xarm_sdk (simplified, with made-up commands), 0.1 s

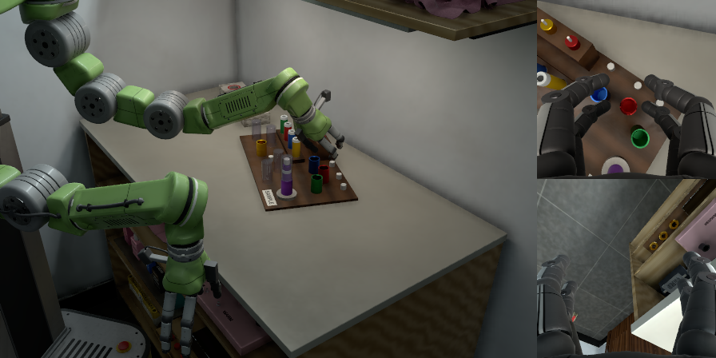R 581 -236 840, 0 0 -100, 0 100 0, 126, tips 18 -74 147, 18 74 147, -18 74 147, -18 -74 147. L 706 363 906, 28 53 -80, 87 -49 -1, 40, tips 18 28 146, 18 -28 147, -18 -28 147, -18 28 147. Base. Camera 920 -890 1556, -25 83 -51, 96 28 -1
right.set_servo_cartesian([580.9, -235.8, 840.2, -180.0, -0.1, 180.0])
right.set_gripper_position(850)
right.move_thumb(18.4, -73.8, 146.7)
right.move_index(18.4, 73.6, 146.7)
right.move_middle(-18.4, 73.6, 146.7)
right.move_ring(-18.4, -73.6, 146.7)
left.set_servo_cartesian([705.7, 363.0, 905.8, -179.3, -36.8, 60.4])
left.set_gripper_position(267)
left.move_thumb(18.4, 27.8, 146.4)
left.move_index(18.4, -27.7, 146.8)
left.move_middle(-18.4, -27.7, 146.8)
left.move_ring(-18.4, 27.8, 146.8)
base.move(0.0, 0.0, 0.0)

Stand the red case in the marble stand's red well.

right.set_servo_cartesian([580.6, -235.8, 840.0, -180.0, 0.0, 180.0])
left.set_servo_cartesian([706.6, 363.4, 903.9, -179.8, -37.1, 60.5])
left.move_thumb(18.4, 27.7, 146.4)
left.move_index(18.4, -28.2, 147.0)
left.move_middle(-18.4, -28.2, 147.0)
left.move_ring(-18.4, 28.2, 147.0)
base.move(0.1, 0.1, 0.0)
